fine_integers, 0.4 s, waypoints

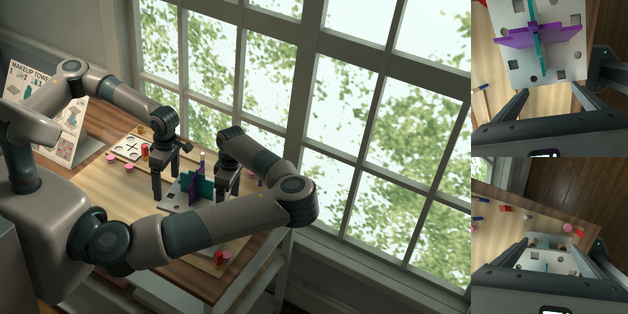R 534 -276 177, 0 1 -100, -99 -15 0, 111. L 501 -67 178, 0 0 -100, -99 -15 0, 110. Base. Camera -517 -853 1372, 68 36 -64, 50 -86 5
53407,-27588,17719,-23809,20395,31,11052,50133,-6659,17778,23840,-20417,-64,10999,0,0,0

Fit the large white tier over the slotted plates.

53272,-27377,16933,-23749,20341,227,11027,50059,-6813,16956,23859,-20252,208,10988,4,-2,5
